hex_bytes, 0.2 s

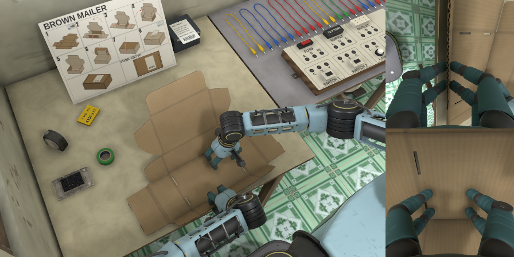R 133 1079 533, -3 100 5, -84 0 -54, 54, tips 19 -35 131, 19 35 131, -19 35 131, -19 -35 131. L 110 1048 368, -27 87 41, -48 -50 73, 0, tips 18 7 127, 19 -9 128, -19 -9 128, -19 6 126. Base. Camera 1098, 3 86 51, 100 -3 0

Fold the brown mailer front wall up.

80080080080080080061480080080080080080080080080080080080080A84A802950809807FFF800800800800800800800800800800800800800800800
